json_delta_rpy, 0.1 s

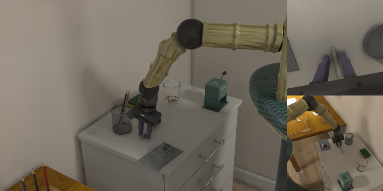R 342 518 15, 11 10 -99, 70 70 15, 26. Camera -1082 706 986, 87 -12 -48, -16 -99 -5

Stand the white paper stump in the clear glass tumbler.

{"arm": {"position": {"x": 0.4, "y": 0.0, "z": 0.0}, "grip": 0.06}}
